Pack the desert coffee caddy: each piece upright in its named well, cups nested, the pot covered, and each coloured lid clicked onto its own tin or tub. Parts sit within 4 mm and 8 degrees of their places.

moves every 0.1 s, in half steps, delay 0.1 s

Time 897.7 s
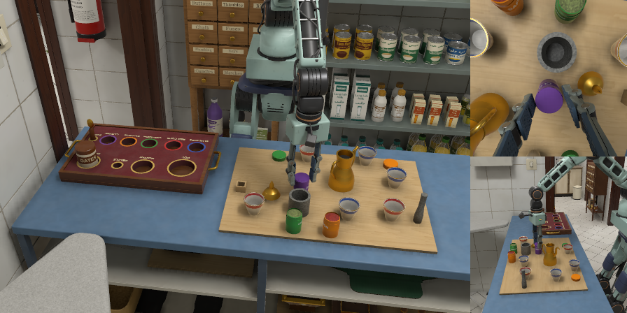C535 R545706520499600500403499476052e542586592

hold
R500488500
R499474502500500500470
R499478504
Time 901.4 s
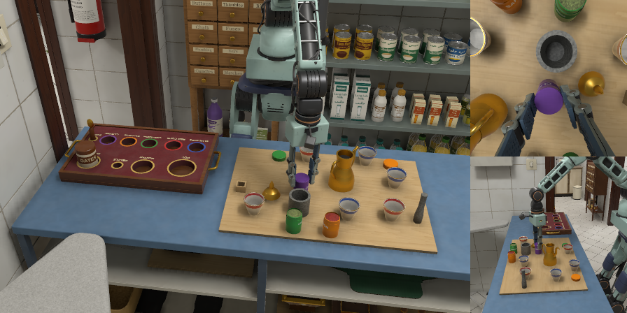C535 R545708520500600500403500476042e542586592

R500498500
R497478503
R489454505500502500500
R469434515500510500500
R445428525500518500500
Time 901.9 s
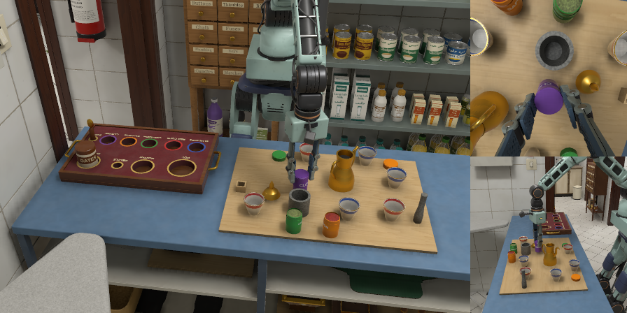C535 R545705520500600500403500476041e541583594

R424434533500522500500
R413446538502524499500
R409462539502524499500
R405470540502524499500
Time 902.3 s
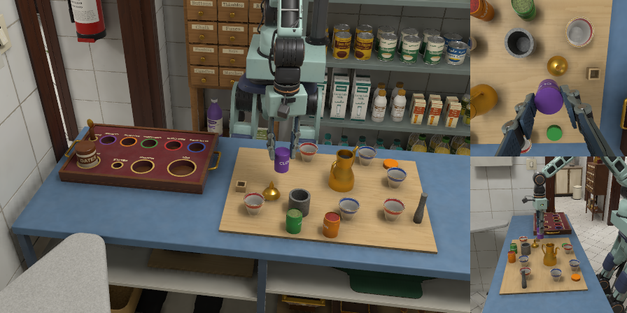C535 R529689527500600499400500492041e536574603

R404474542500524500500
R404478542501522502500
R401482541501522502500
R401486541502524499500
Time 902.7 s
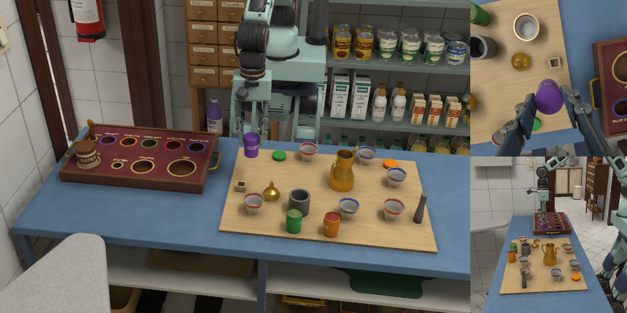C535 R511684534500600499400500507041e529569610

R400488543500524500500
R400492543500522500500
R400494543501524502500
R400498543501524502500
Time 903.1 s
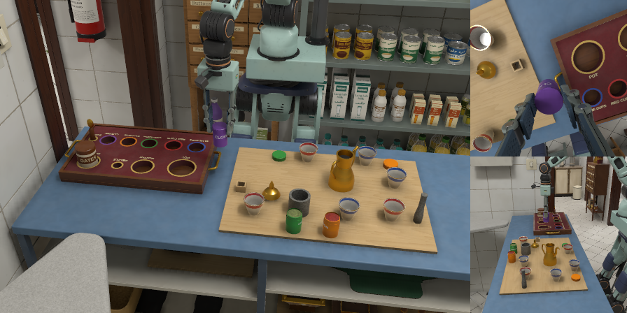C535 R487681544500600500403500526041e522568614

R402500543500522500500
R402500543500522500500
R398502544501524502500
R401504541501524502500
